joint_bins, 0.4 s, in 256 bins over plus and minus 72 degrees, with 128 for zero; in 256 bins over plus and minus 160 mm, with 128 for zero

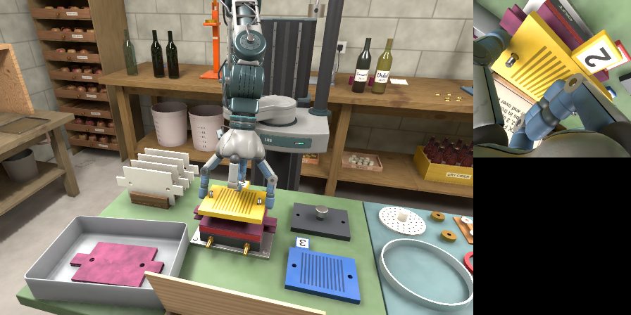R joints 51 -67 15 117 7 29 -76, 584 -42 110, 34 -1 -94, 2 100 0, 137, tips 0 -79 158, -23 0 97, 0 77 157, 14 0 130. Torso joints 546. Base. Camera 1117 76 510, -86 -19 -48, -22 98 1

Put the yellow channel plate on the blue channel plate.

119 130 121 117 133 146 130 195 128 128 128 128 128 128 128 128 128 128 128 128 128 128 128 128
